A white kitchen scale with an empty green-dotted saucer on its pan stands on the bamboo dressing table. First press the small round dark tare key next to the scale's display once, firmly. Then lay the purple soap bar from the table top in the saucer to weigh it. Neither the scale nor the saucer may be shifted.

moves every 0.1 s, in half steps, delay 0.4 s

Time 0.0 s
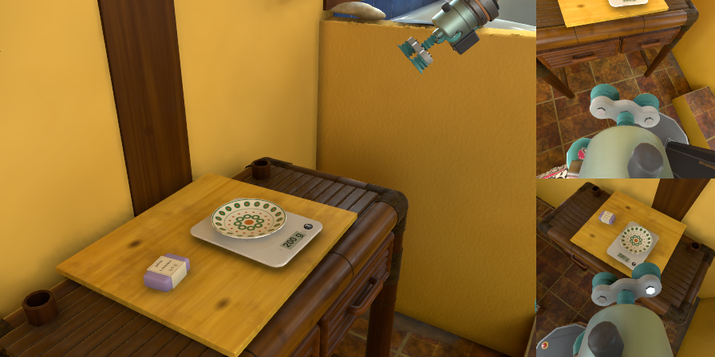C526 R554543442426567503483477596040e614470383 L571578342465568565590504544040e605493249

hold
R493510504e477506504
R479528509500504497500e441516507
R464550517499506493500e416524512
R454570520500508490500e409528521
R454582523500510490500e409536521
R457588523500514487500e417538522
R460592520500514487500
R458592519500514487500
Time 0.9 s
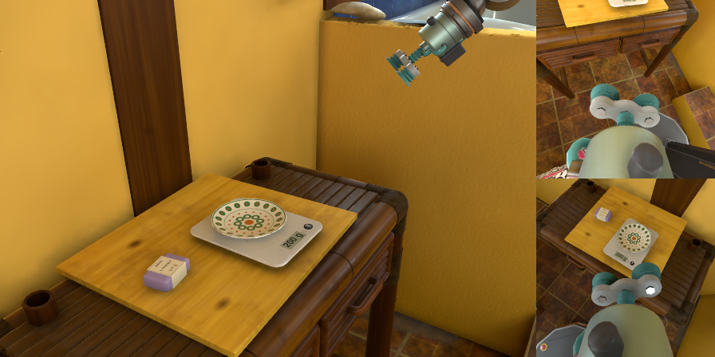C526 R549551445428570505484478596040e604473384 L571578342465568565590504544040e605493249

R461594519500514484500
R461594519500516484500
R461594519501516486500e425578494
R461594519500514487500e429582496
R462592516501512489500e439580499
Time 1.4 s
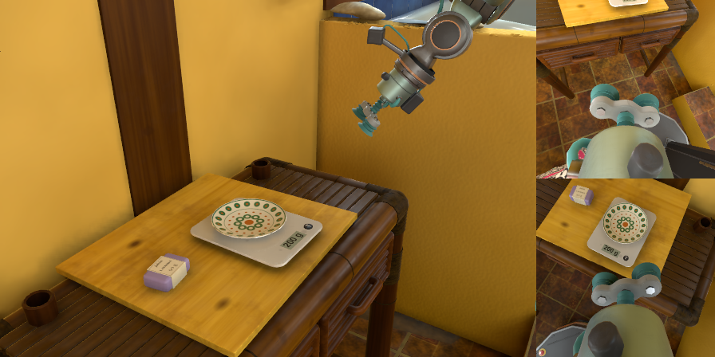C526 R538574450438578511493480598040e581484390 L571578342465568565590504544040e604493249

R464588517500510490500e447576502
R467576514501508492500e459566503
R473560512502506496500e470550504
R482536507e483530504
Re493514501
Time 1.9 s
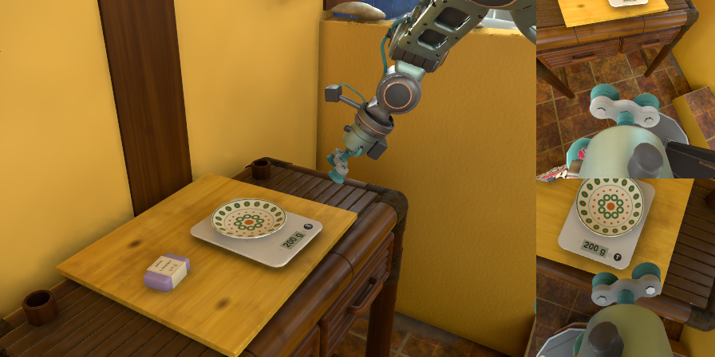C526 R528599455450585517502481598040e562503390 L571578342465568565590504544040e605493249

R500502500500500500500
hold
hold
R494508502
R484524506
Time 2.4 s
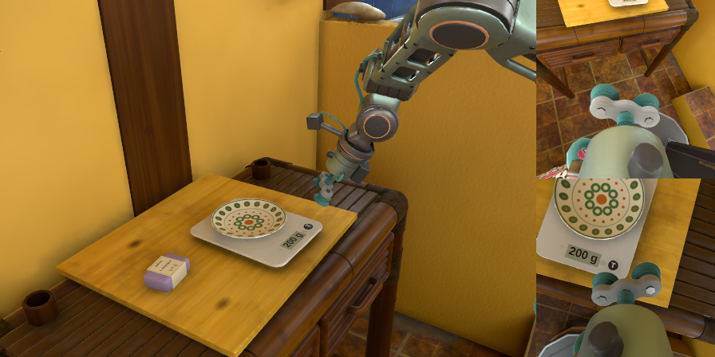C526 R523610457453586519505481598040e555515392 L571578342465568565590504544040e605493249

R474542509e486518527
R466554512e489506553
R466554512e491504562
R472546510e492508550
R479536507e494510536
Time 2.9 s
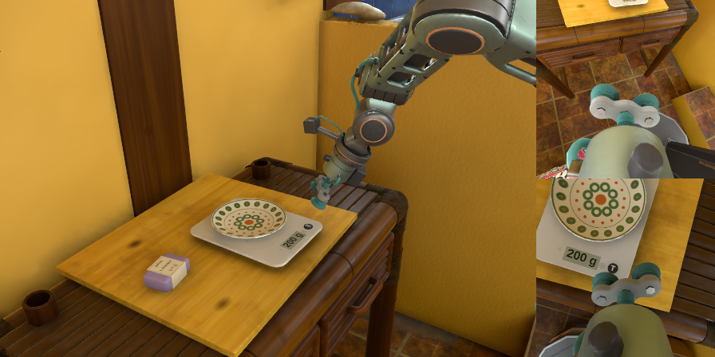C526 R521614458453586519505481598040e554517393 L571578342465568565590504544040e605493249

R485528504e495510528
R488522505e497508521
R491516502e497508515
R496512501
hold
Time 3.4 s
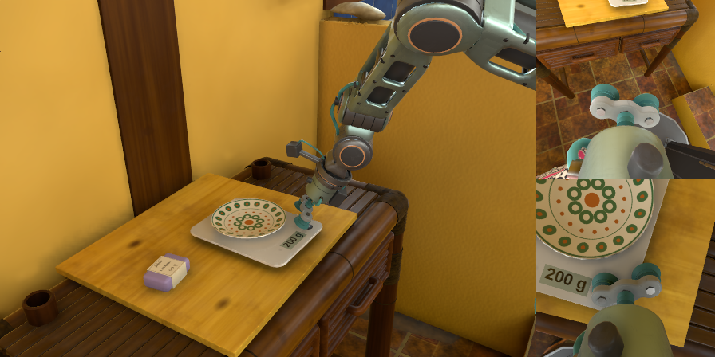C526 R514626461453586519505481598040e552519405 L571578342465568565590504544040e604493249

hold
hold
R502500499
R505482496e511474507
R504460492500500500500e524446516
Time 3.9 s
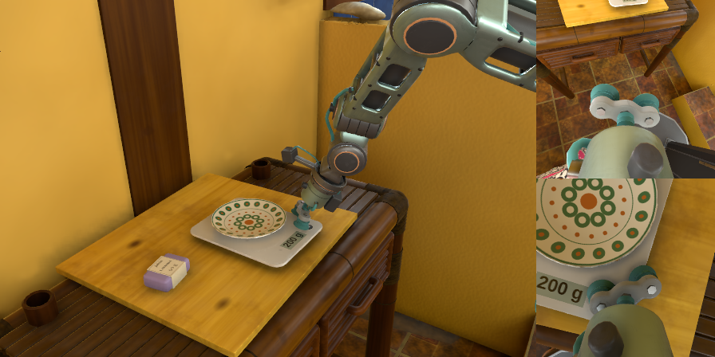C526 R512628461453586519505481598040e552520409 L571578342465568565590504544040e605493249

R496438480498502501500e540422524
R485426466494504502500e553412529
R463428453490508503500e552422532
R444442442487512503500e547442547
R428460438484514506500e541466581
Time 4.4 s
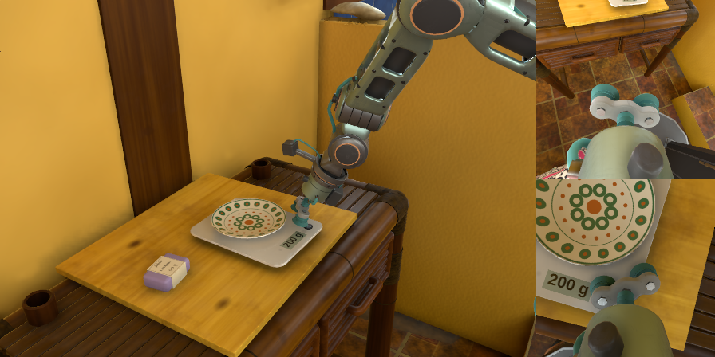C526 R512623460453586519505481598040e554515410 L571578342465568565590504544040e604493249

R421474436481516505500e530496605
R417482434481516505500e510526603
R417490434482516507500e491550583
R415498432481516508500e476566559
R417504434482516507500e467576535
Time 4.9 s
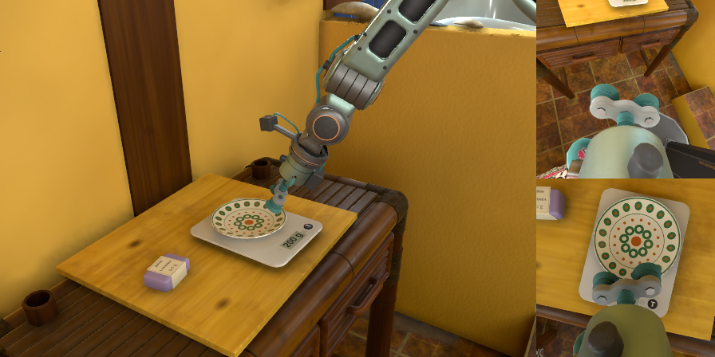C526 R499608447451586514515493599040e566498423 L571578342465568565590504544040e604493249

R419508437484516506500e461576512
R427512441487514506500e460570492
R441514450489510506500e465558482
R457514460494504505500e473544480
R477510478495502504500
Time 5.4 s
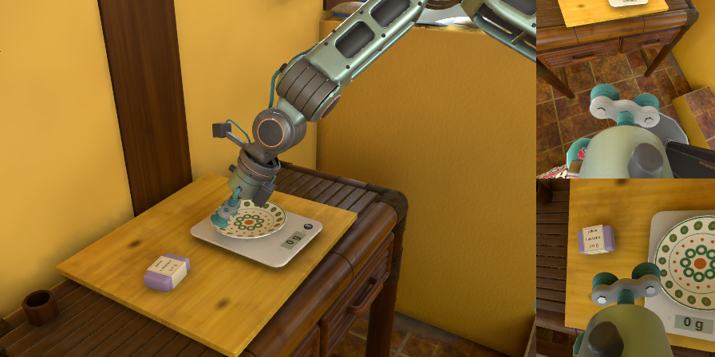C526 R477607430448585507530510595040e564511442 L571578342465568565590504544040e605493249

R492504491
hold
hold
R484510503500498490500e487520485
R468524506499498480500e472548466
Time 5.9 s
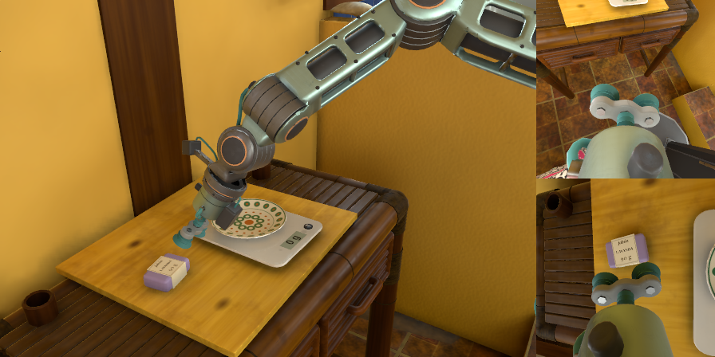C526 R465610421446584504536518591040e556524438 L571578342465568565590504544040e604493249

R458540506501500473500e460576442
R457548507500500472500e456598419
R465550508498500473500
R474546506498500476500
R483534501500500484500
